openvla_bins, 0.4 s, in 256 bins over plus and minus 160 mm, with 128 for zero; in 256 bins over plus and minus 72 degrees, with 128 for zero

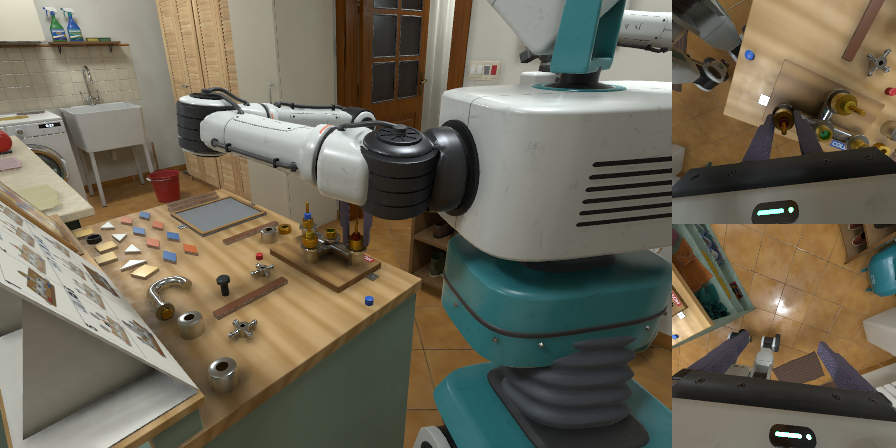R 460 -167 861, 2 91 42, 98 -10 16, 128. L 46 34 869, 2 91 42, -97 -9 23, 36. Base. Camera 481, -2 -91 -42

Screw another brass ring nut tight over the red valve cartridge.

128 128 128 128 128 128 255 128 128 128 129 167 146 91 128 128 128
